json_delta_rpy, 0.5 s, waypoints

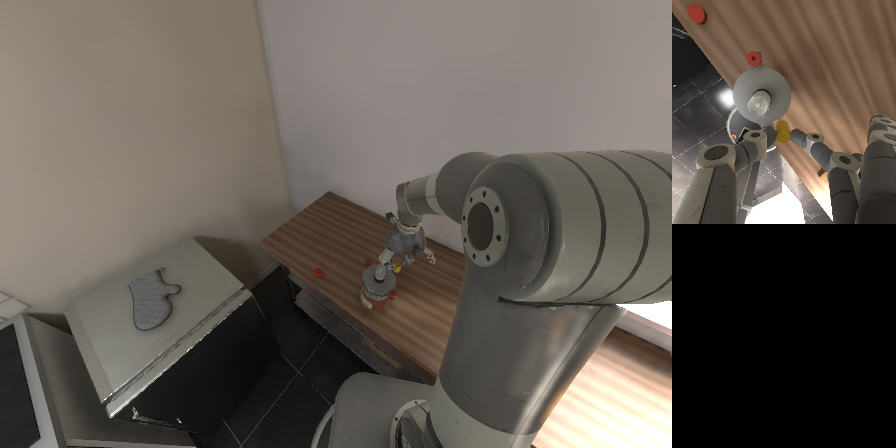R 496 43 270, 3 -5 -100, 47 -88 6, 16, tips 0 -22 176, 30 114 166, 0 18 178, -30 106 170. Base. Camera 21 171 882, 71 13 -69, 18 -98 0

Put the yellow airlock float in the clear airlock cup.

{"arm": {"position": {"x": 7.5, "y": 49.7, "z": 0.7}, "rotation": {"roll": 0.3, "pitch": 0.2, "yaw": -0.4}, "grip": 0.01, "thumb": {"thumb_x": 0.0, "thumb_y": 3.2, "thumb_z": -1.4}, "index": {"index_x": 0.0, "index_y": 1.0, "index_z": -0.7}, "middle": {"middle_x": 0.0, "middle_y": -6.2, "middle_z": -2.2}, "ring": {"ring_x": 0.0, "ring_y": -0.3, "ring_z": 0.2}}}
